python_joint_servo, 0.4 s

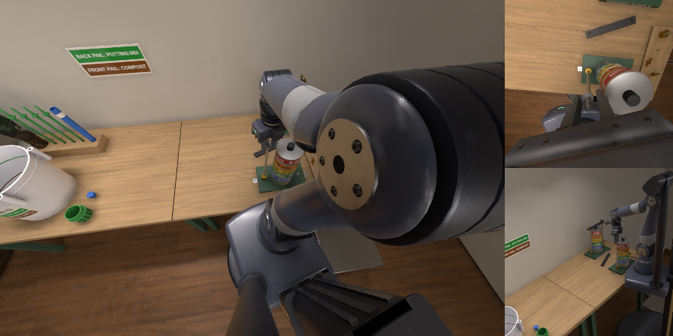R joints 14 -2 115 0 67 -21, 307 -61 1083, 0 0 -100, 13 -99 0, 29. Torso joints 547. Base. Head -23 61. Camera 1 128 1555, 45 -19 -87, -38 -92 0
arm.servo_j([0.241, -0.037, 2.008, -0.002, 1.169, -0.366])
arm.gripper.move(0.029)
torso.move(0.547)
base.move(0.000, 0.000, 0.000)
head.move(-0.394, 1.059)

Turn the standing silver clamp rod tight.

arm.servo_j([0.238, -0.031, 2.017, -0.002, 1.152, -1.264])
